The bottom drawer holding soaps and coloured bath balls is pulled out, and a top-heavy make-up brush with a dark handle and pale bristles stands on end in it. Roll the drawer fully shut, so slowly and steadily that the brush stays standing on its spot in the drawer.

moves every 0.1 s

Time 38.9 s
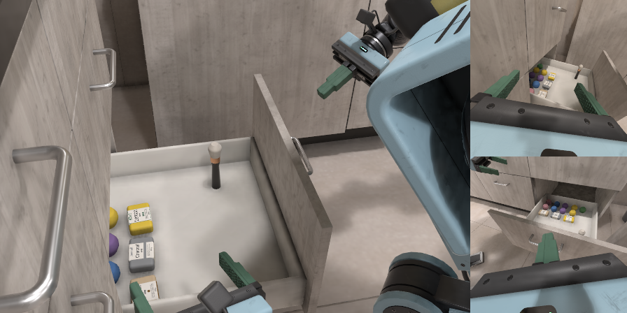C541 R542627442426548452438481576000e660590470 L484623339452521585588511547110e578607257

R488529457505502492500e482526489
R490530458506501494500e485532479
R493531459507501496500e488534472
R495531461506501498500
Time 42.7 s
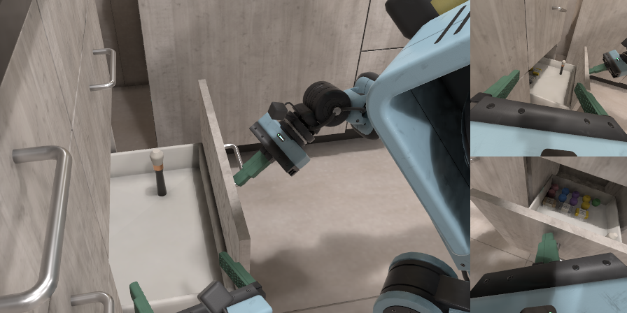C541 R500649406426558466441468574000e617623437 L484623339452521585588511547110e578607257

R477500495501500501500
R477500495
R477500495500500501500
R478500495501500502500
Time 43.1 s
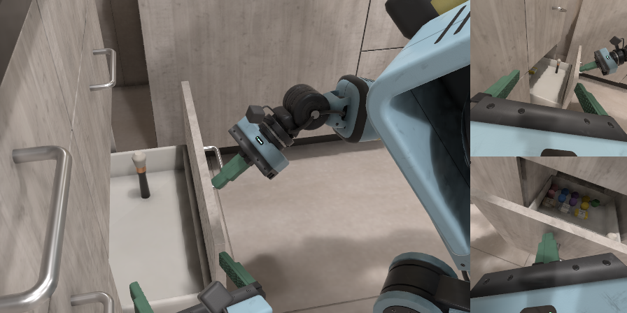C541 R492649405425557466441467574000e607623435 L484623339452521585588511547110e578607257

R478499495
R478499495
R477499495500500501500
R477500495501500502500
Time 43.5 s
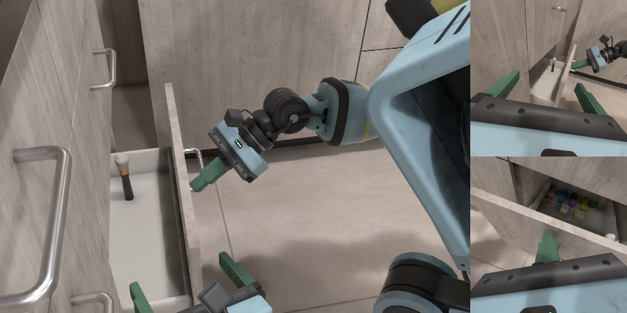C541 R481649402424556467442465573000e598621432 L484623339452521585588511547110e578607257

R477500495
R477500495501500501500
R478500496
R478500496501500501500
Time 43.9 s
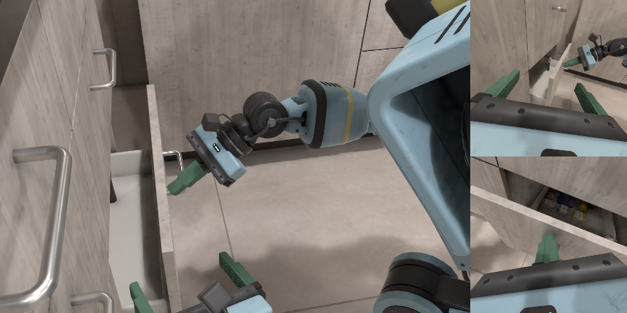C541 R472649401423556468442463573000e589618429 L484623339452521585588511547110e578607257

R478500496
R477500496501501501500
R478500496
R480500496501500501500
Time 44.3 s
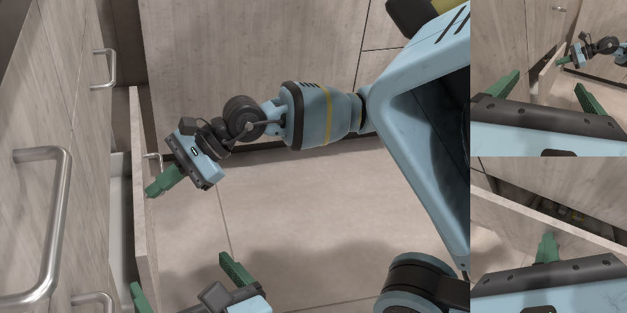C541 R461649398422555469443461573000e580614426 L484623339452521585588511547110e578607257

R482500496
R484500497500500501500
R486500497500500501500
R488499498
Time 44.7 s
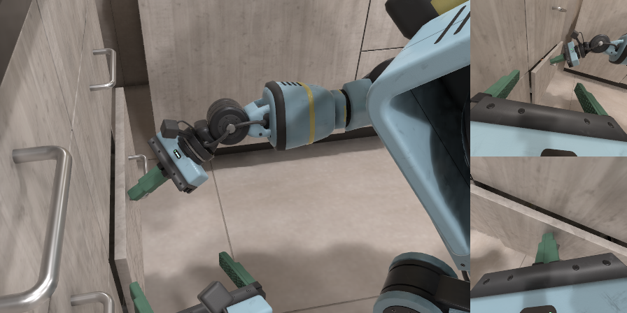C541 R454649397422554469444460572000e573610424 L484623339452521585588511547110e578607257

R491500498
R493500498501500501500
R494500499
R494499499
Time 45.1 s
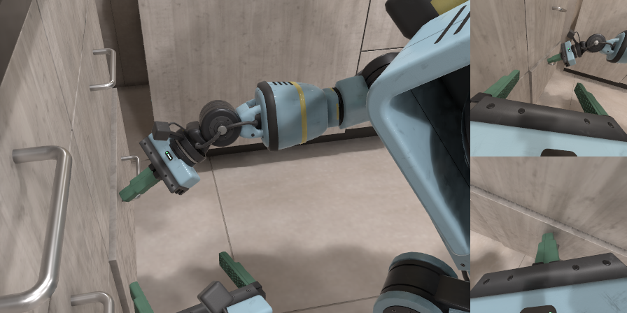C541 R451649397421554470444459572000e569607423 L484623339452521585588511547110e578607257

R494499499
R495499499
R496499499
R496499499
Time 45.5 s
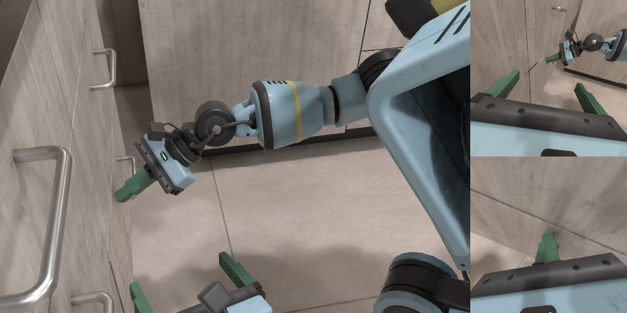C541 R449649396422554470444459572000e567605422 L484623339452521585588511547110e578607257

hold
hold
R498499499
R497499499
R496499499
R495499499
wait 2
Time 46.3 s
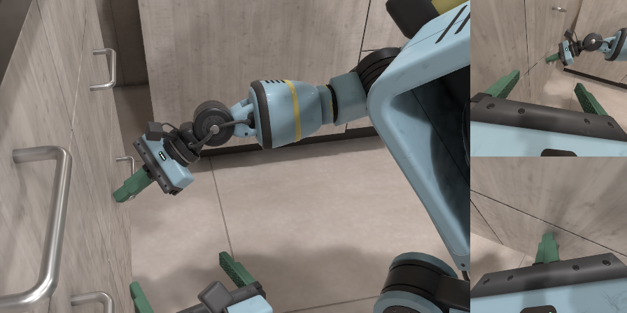C541 R448649396422554469444459572000e566605422 L484623339452521585588511547110e578607257

R505498501
R517497504499501500522
R532495508
R541490512499500499540
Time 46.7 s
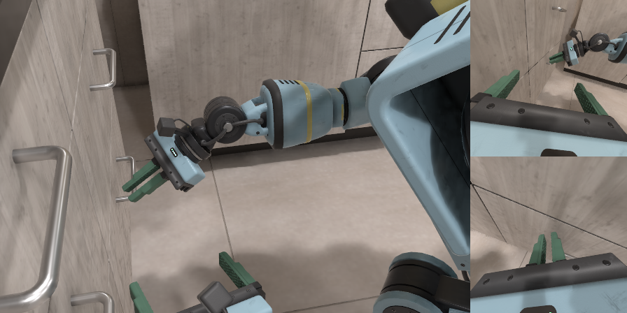C541 R455647398422554470444460572019e574611425 L484623339452521585588511547110e578607257

R545487513499500499532
R546485513498499498540
R543486512498499498533
R537488511499500499540
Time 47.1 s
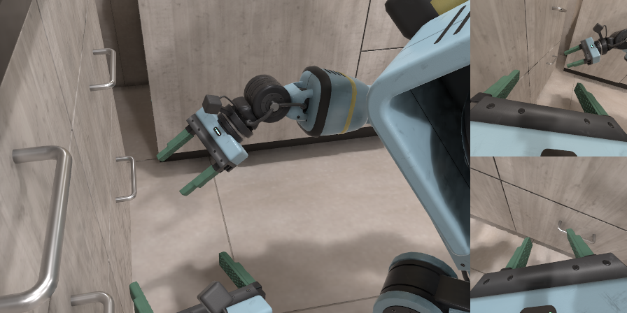C541 R475641403423555468443462573077e592619433 L484623339452521585588511547110e578607257

R526491508499500499533
R516495505
R508499502
hold
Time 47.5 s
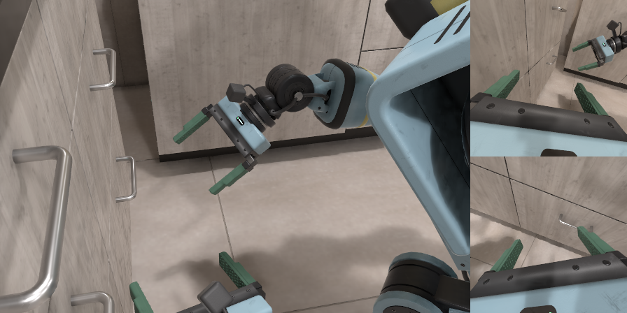C541 R482638406423556468443463573110e600620436 L484623339452521585588511547110e578607257

hold
hold
hold
hold
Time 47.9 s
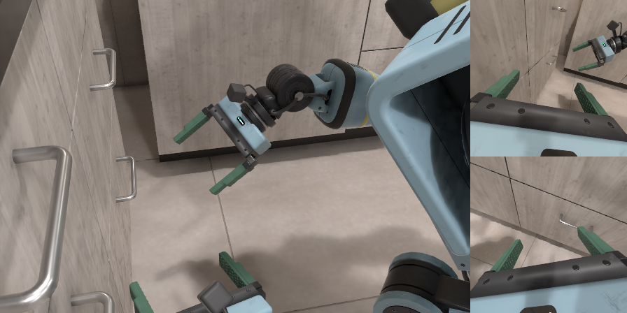C541 R483638406423556468443463573110e600620436 L484623339452521585588511547110e578607257

hold
hold
hold
hold
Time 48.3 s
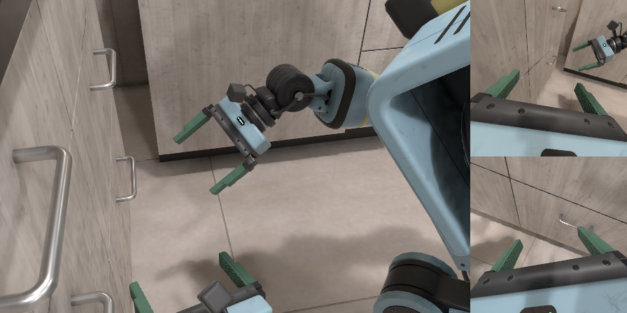C541 R483638406423556468443463573110e600620436 L484623339452521585588511547110e578607257

done
